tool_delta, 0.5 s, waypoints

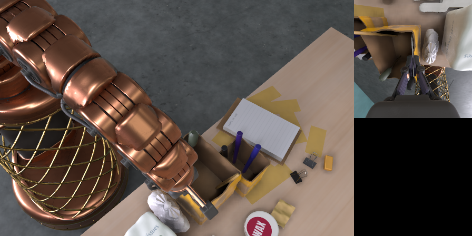R 18 734 263, 15 98 14, -71 20 -67, 1. Camera 889, 0 85 52, 100 0 0

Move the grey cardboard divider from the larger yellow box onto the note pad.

R496441332497508491499
